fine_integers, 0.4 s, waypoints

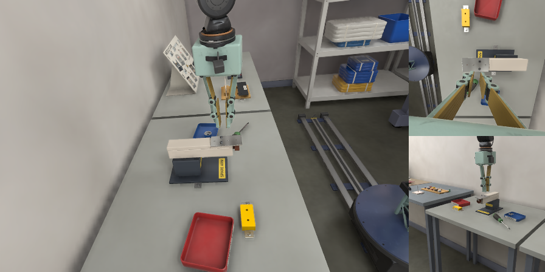R 898 100 192, 0 -5 -100, 99 -13 1, 19. Camera 882 706 570, 11 -80 -58, -99 -6 -11
89807,10018,19185,23371,20464,-447,1889

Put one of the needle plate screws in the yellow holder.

90912,14295,17401,22328,22115,65,1905
